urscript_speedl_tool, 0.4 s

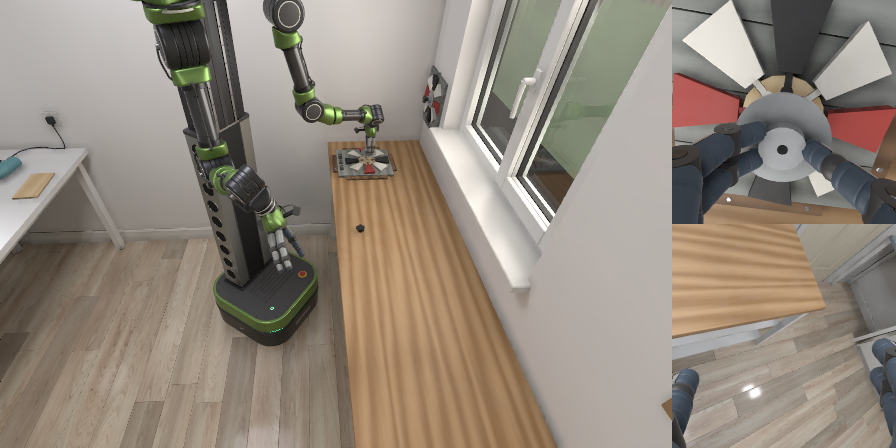R -106 737 666, 43 71 -56, -20 -53 -82, 126, tips 0 -75 146, 12 74 147, -12 74 147. L 185 1002 1683, -1 100 0, -12 0 99, 27, tips 0 22 145, 12 -21 146, -12 -22 146. Base. Camera 1092, 1 67 74, 100 -1 0

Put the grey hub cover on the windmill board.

speedl(in_tool([0.000, 0.000, 0.000, 0.00, 0.00, 0.00]), a=5) # right
rq_move(0) # right
set_thumb([0.000, 0.000, 0.000]) # right
set_index([0.000, 0.000, 0.000]) # right
set_middle([0.000, 0.000, 0.000]) # right
speedl(in_tool([0.003, 0.001, 0.027, 0.00, 0.00, 0.00]), a=5) # left
rq_move(231) # left
set_thumb([0.000, 0.000, 0.000]) # left
set_index([0.000, 0.000, 0.000]) # left
set_middle([0.000, 0.000, 0.000]) # left
set_base([0.000, 0.000, 0.000])
